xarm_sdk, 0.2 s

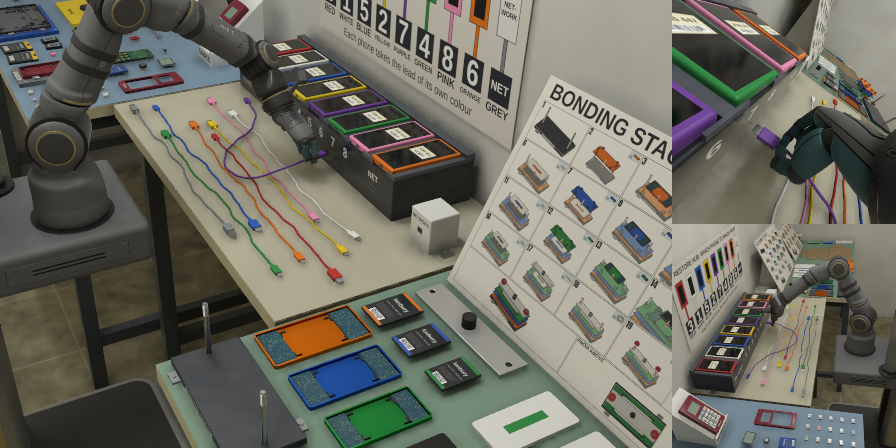R 505 -89 31, 24 0 -97, 0 -100 0, 0, tips 15 32 90, 16 44 91, 6 38 53. Base. Camera -147 -1376 802, 41 74 -54, 88 -47 2
arm.set_servo_cartesian([505.0, -88.6, 30.6, -179.8, -14.0, -0.2])
arm.set_gripper_position(0)
arm.move_thumb(15.2, 32.4, 89.9)
arm.move_index(16.0, 43.7, 91.2)
arm.move_middle(5.7, 37.6, 52.9)
base.move(0.0, 0.0, 0.0)

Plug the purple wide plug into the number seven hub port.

arm.set_servo_cartesian([510.7, -88.7, 27.5, -178.2, -14.0, -0.1])
arm.set_gripper_position(1)
arm.move_thumb(18.0, 51.1, 76.1)
arm.move_index(20.4, 26.2, 76.4)
arm.move_middle(5.7, 37.7, 52.9)
base.move(-0.1, 0.0, 0.0)
